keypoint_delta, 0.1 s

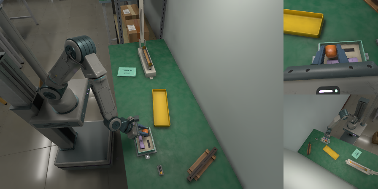R 19 820 364, 71 70 11, 21 -6 -98, 31. Base. Camera 888, 0 79 61, 100 0 0

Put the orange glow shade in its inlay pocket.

R509509505497507490496505499 B500500500
